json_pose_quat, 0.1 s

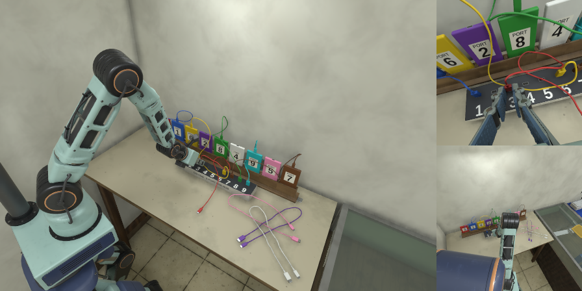R 558 15 78, 64 15 -75, 22 -98 0, 15. Base. Camera -19 -635 865, 57 53 -62, 70 -72 3
{"arm": {"position": [0.558, 0.015, 0.078], "rotation": [0.039, -0.931, -0.104, -0.349], "gripper": 0.015}, "base": [0.000, 0.000, 0.000]}

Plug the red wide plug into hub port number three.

{"arm": {"position": [0.565, 0.016, 0.078], "gripper": 0.000}}
